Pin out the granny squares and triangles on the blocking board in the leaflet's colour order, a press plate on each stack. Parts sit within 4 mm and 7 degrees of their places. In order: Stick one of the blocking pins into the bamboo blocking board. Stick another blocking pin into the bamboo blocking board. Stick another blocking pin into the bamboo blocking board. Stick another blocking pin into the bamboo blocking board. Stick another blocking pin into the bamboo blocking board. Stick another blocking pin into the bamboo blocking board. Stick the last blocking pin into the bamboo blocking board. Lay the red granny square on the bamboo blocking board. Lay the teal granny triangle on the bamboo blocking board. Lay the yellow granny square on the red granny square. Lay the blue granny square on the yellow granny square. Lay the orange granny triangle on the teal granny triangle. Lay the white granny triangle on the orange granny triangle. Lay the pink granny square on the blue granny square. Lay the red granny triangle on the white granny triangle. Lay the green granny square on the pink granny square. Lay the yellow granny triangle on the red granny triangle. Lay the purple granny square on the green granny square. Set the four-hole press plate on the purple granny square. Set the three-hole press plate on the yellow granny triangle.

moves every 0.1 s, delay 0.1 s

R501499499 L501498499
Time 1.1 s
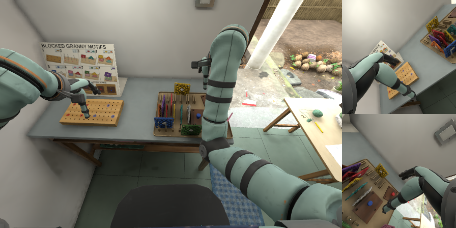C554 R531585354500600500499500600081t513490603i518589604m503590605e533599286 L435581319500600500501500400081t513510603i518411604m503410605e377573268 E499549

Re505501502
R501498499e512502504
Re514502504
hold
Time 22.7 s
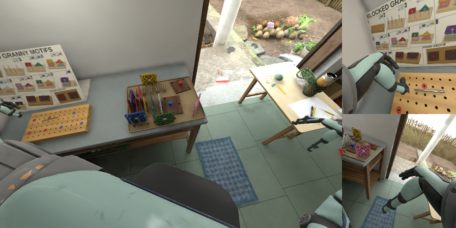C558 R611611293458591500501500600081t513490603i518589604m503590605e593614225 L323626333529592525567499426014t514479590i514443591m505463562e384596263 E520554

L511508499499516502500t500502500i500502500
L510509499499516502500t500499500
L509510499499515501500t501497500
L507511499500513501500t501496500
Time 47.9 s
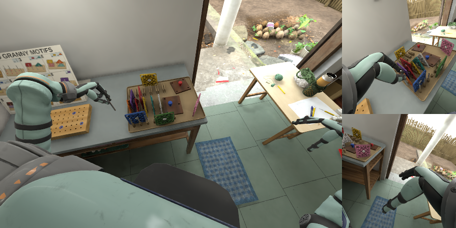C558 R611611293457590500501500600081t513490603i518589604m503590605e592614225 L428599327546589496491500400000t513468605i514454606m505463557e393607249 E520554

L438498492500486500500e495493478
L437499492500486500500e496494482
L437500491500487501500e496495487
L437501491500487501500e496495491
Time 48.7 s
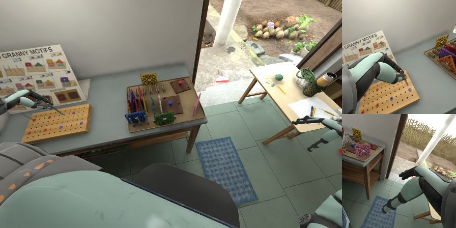C558 R611611293457591500501500600081t513490603i518589604m503590605e592614226 L373600321544589514530500405000t513468605i514454606m505463557e388602241 E520554

L439507491500486501500e494496508
L439509491500485502500e494495511
L439510491500485502500e493494514
L440513491500485501500e492493516
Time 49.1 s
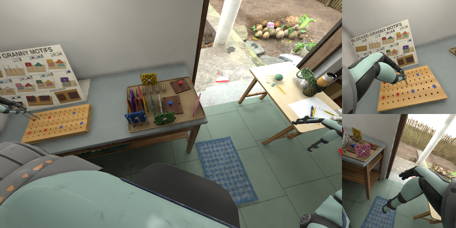C558 R611611293458591500501500600081t513490603i518589604m503590605e592614226 L346603319540589523549500413000t513468605i514454606m505463557e385599246 E520554

L443516491499484501500e492493516
L450519492499484502500e495494514
L461522493500486502500e499498511
L475522494499489502500
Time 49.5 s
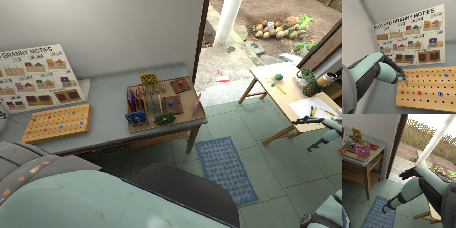C558 R611611293458591500501500600081t513490603i518589604m503590605e593614225 L323610316535588531567500426000t513468605i514454606m505463557e382596252 E520554

L488520496499492502500
L496514497
L499507498
L500501498500499501500
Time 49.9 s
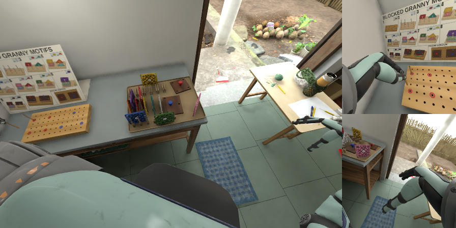C558 R611611293458591500501500600081t513490603i518589604m503590605e593614225 L318618316531589534573500432000t513468605i514454606m505463557e383597253 E520554

hold
L501499499
hold
hold
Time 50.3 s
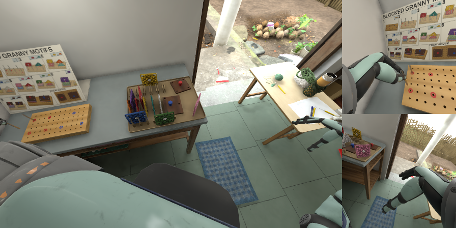C558 R611611293458591500501500600081t513490603i518589604m503590605e593614225 L317618316530589534574501433000t513468605i514454606m505463557e384598253 E520554

hold
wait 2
L501497499
hold
L501498499
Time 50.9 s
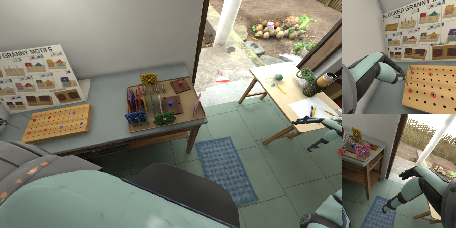C558 R611611293458591500501500600081t513490603i518589604m503590605e593614225 L318618316530589534574501433000t513468605i514454606m505463557e384598253 E520554

hold
hold
L503511497
L505522495
L504519496
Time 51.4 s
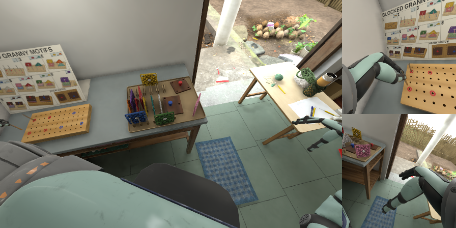C558 R611611293458591500501500600081t513490603i518589604m503590605e593614225 L319624315530589534574501433000t513468605i514454606m505463557e386600252 E520554

L502512498
L500508499
L499505500t501494498i500504498m500500499
L500503500
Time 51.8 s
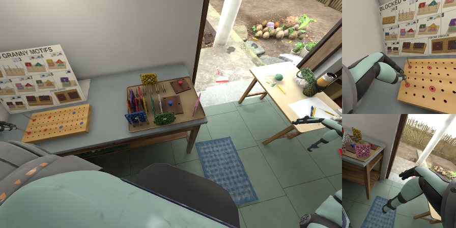C558 R611611293458591500501500600081t513490603i518589604m503590605e593614225 L319628314530589534574501433000t513468605i514454606m505463557e387601252 E520554

L500502500
hold
hold
hold
hold
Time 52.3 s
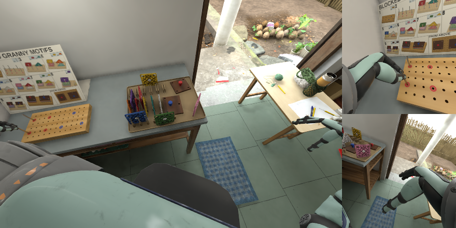C558 R611611293458591500501500600081t513490603i518589604m503590605e593614225 L319630315530589534574501433000t513467604i513453606m505463557e387601253 E520554

hold
L500492499
L500485499
L501480499
L501477499e497496500
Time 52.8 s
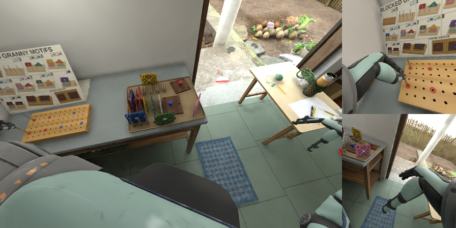C558 R611611293458591500501500600081t513490603i518589604m503590605e593614225 L319625315530589534574501433000t513467604i513453606m505463557e386600252 E520554

L501480499
L501485499
L500491499
hold
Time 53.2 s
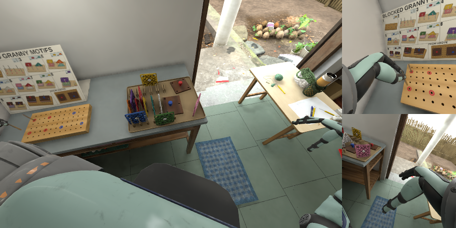C558 R611611293458591500501500600081t513490603i518589604m503590605e592614226 L319619315530589534574501433000t513467604i513453606m505463557e385599252 E520554

hold
hold
hold
L500512500
L500524501
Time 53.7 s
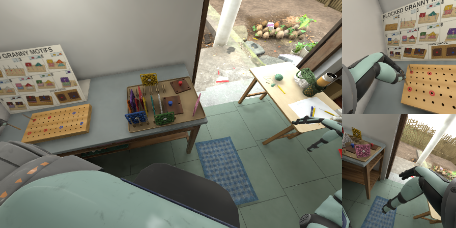C558 R611611293458591500501500600081t513490603i518589604m503590605e592614226 L318621315530589534574501433000t513467604i513453606m505463557e385599253 E520554

L500521501
L500513500
L501508499
L501505499
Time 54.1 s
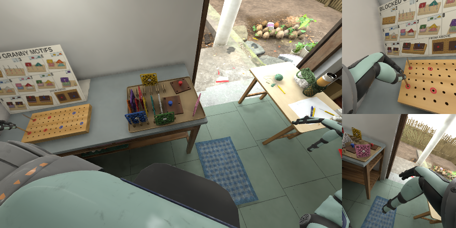C558 R611611293458591500501500600081t513490603i518589604m503590605e593614225 L318629315530589534574500433000t513467604i513453606m505463557e387601253 E520554

L501503499
L501501499
L500500499
hold
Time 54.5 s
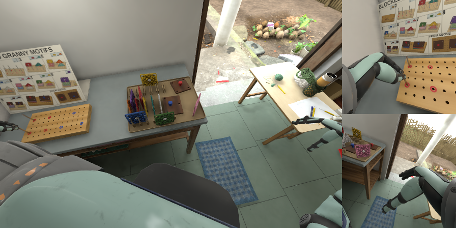C558 R611611293458591500501500600081t513490603i518589604m503590605e592614225 L318631315530589534574501433000t513467604i513453606m505463557e387601254 E520554

hold
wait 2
L501502499
L501506500
L500507500
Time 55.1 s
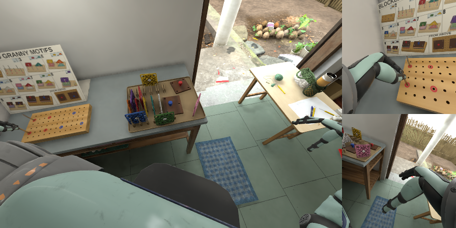C558 R611611293458591500501500600081t513490603i518589604m503590605e592614226 L318632315530589534574501433000t513467604i513453606m505463557e387601254 E520554

L500505500
L500504499
L501503499
hold
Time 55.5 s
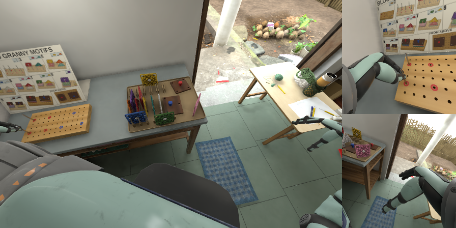C558 R611611293458591500501500600081t513490603i518589604m503590605e592614226 L318634316530589534574501433000t513467604i513453605m505463557e387601255 E520554

hold
hold
Lt500498499i500502499
Lt500499500i500499500
L500499500t500501500
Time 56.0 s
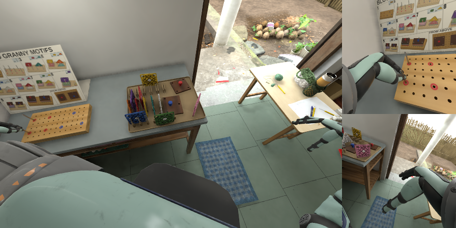C558 R611611293458591500501500600081t513490603i518589604m503590605e592614226 L318635316530589534574501433000t513468604i513453605m505463557e387602255 E520554

Lt500501500i500498500
Lt500502500i499498500
Lt500503500i499497500
Lt500504500i499496500
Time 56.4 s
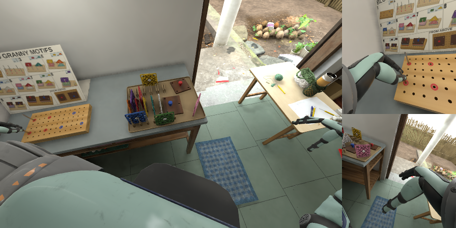C558 R611611293458591500501500600081t513490603i518589604m503590605e592614225 L318635316530589534574501433001t513470604i513451605m505463557e387602255 E520554

Lm500500502
Li500498500
hold
L500496499m500500502
L500492498
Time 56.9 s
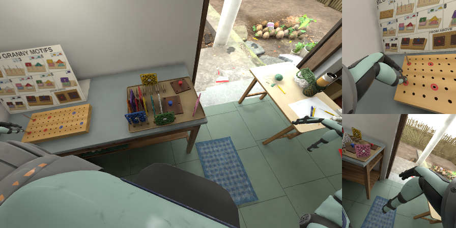C558 R611611293458591500501500600081t513490603i518589604m503590605e592614225 L318635316530589534574501433005t513473604i513448605m506463558e387602255 E520554

L499488497t500501500m500500502
L498485496m500500502
L499482497499501500500e497496500
L501479499499503500500m500500502
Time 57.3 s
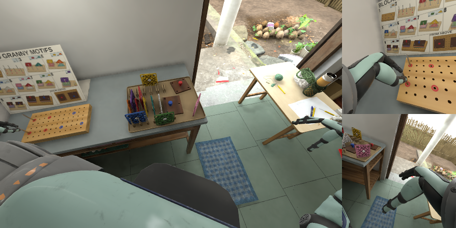C558 R611611293458591500501500600081t513490603i518589604m503590605e592614226 L318630315530589533574500433006t513474604i513448605m506464561e386600254 E520554

L509480501496506501500
L520481504493512503500
L532483506491516503500
L543485508490518502500
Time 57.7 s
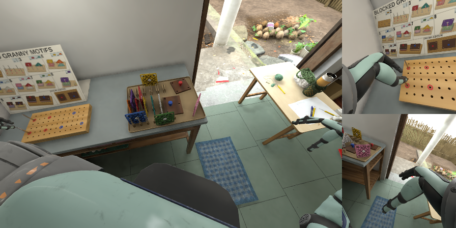C558 R611611293458591500501500600081t513490603i518589604m503590605e593614226 L324622316531593522564497423006t513474604i513448605m506464562e385599252 E520554

L551487509490520502500
L555490509491520501500e504504494
L555492509492519500500e503503495
L556493509493519500500e500500495
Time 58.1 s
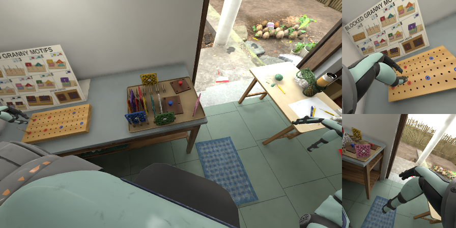C558 R611611293458591500501500600081t513490603i518589604m503590605e592614226 L346618319530595500541487410006t513474604i513448605m506464562e387601249 E520554

L557495509493519499500e498498496
L557495509494519498500e496496499
L557496509495519498500e496495502
L558497509495519498500e496495505
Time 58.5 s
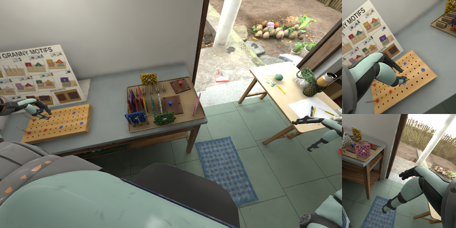C558 R611611293458591500501500600081t513490603i518589604m503590605e592614225 L371616323526595482514478404006t513474604i513448605m506464562e386600247 E520554

L558497509496519497500e496496510
L558497509496518497500e496497514
L558498509497518497500e497497518
L558499508497518496500e500498521
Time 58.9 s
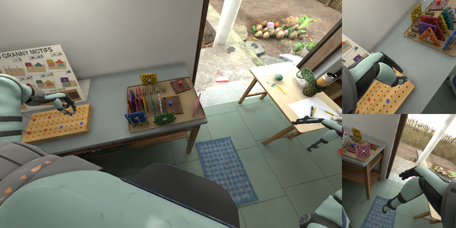C558 R611611293458591500501500600081t513490603i518589604m503590605e592614225 L393615326521593470490472405006t513474604i513448605m506464562e384599251 E520554

L558498508497518496500e502500525
L557498508498518495500e506502529
L558500508499518495500e510505531
L558500508499518495500e514506533
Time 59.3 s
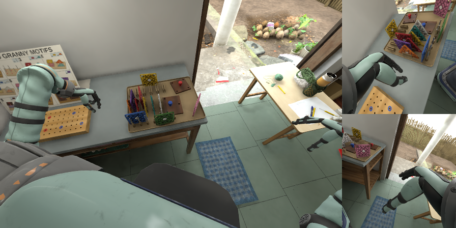C558 R611611293458591500501500600081t513490603i518589604m503590605e592614225 L421616330515590460459469414006t513474604i513448605m506464562e386599266 E520554

L557500507499518494500e518508533
L557501507500518493500e524510533
L557502507501518493500e529512532
L557503507501518492500e534513531
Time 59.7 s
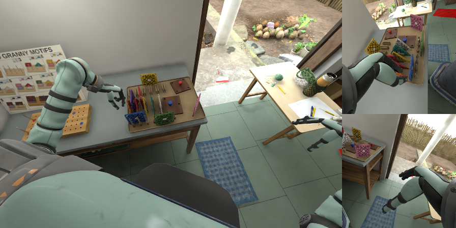C558 R611611292458591500501500600081t513490603i518589604m503590605e592614225 L446617333510589455435472429006t513474604i513448605m506464562e396603280 E520554

L557504507501519492500e538514529
L556505506502519491500e542513525
L554506505502519490500e545513520
L552508504503519490500e547512516
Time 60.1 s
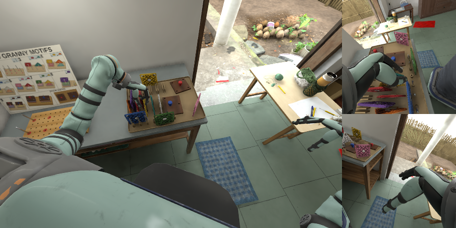C558 R611611292458591500501500600081t513490603i518589604m503590605e592614225 L468619335507588454417480448006t513474604i513448605m506464562e409607289 E520554

L545510503503517490500e543511510
L535511501503516490500
L523512499503513491500
L511512497502507494500
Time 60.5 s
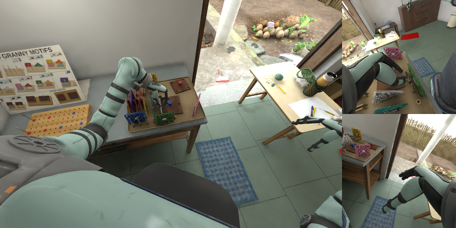C558 R611611292457591500501500600081t513490603i518589604m503590605e592614225 L488625337508589455403496475006t513474604i513448605m506464562e428612294 E520554

L503509497501503497500
L500503498
L500500499
hold
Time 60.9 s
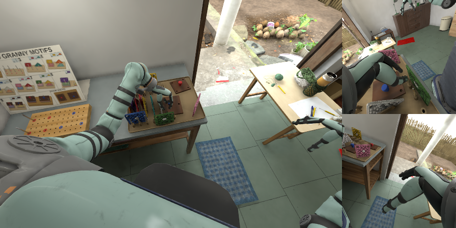C558 R611611292458591500501500600081t513490603i518589604m503590605e592614225 L490628336509589455402500480006t513474604i513448605m506464562e430613293 E520554

hold
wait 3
L498499500
hold
hold
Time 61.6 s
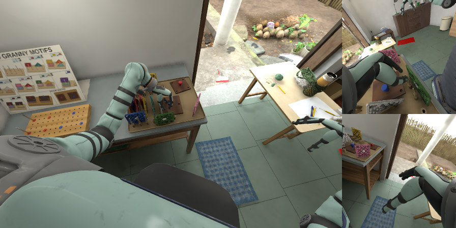C558 R611611292457590500501500600081t513490603i518589604m503590605e592614225 L490628337509589455402500480006t513474604i513448605m506464562e430613293 E520554

hold
L499505497
L500511495501501500500
L500512495
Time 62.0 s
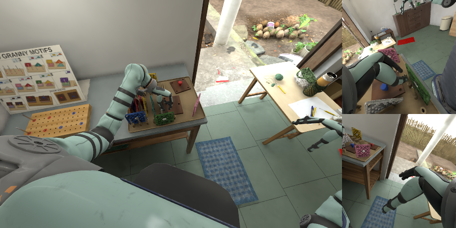C558 R611611292457590500501500600081t513490603i518589604m503590605e592614225 L490631336509589456402500480006t513474604i513448605m506464562e431614291 E520554

L500511496500500500500e507505493
L500508497
L500505498
hold
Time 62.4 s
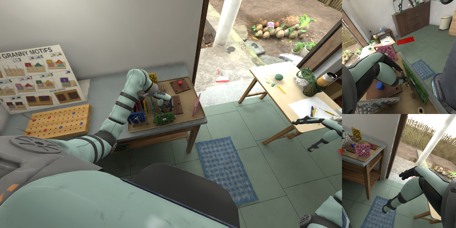C558 R611611292457591500501500600081t513490603i518589604m503590605e592614225 L490635335509589456402500480006t513474604i513448605m506464562e432615289 E520554

hold
hold
L499499499
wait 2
Lt500497500i500503500
Lt500495500i500505500
L500498499
Lt500495500i501505500
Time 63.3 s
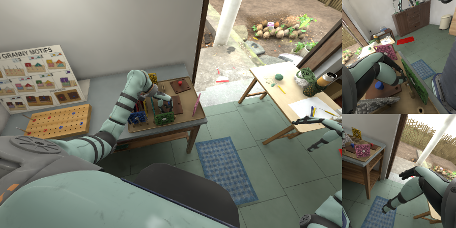C558 R611611292457590500501500600081t513490603i518589604m503590605e592614225 L490636335509589456402500480002t513471604i513451606m506464562e433616288 E520554

Lt500496500i501505500
Lt500496500i501505500
Lt500497499i500504499
Lt500496498i500505498m500500498
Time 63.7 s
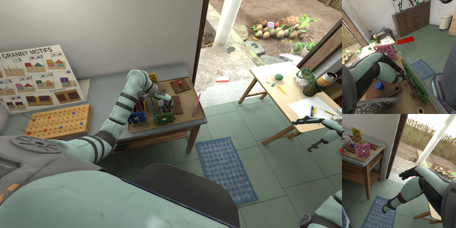C558 R611611292457590500501500600081t513490603i518589604m503590605e592614225 L491636335509589456402500480000t513469605i514453606m506464562e432616289 E520554

L500498499t501492498i501507498m500500497
L500491499t501491498i501506498
L499482500m500500497
L499471500
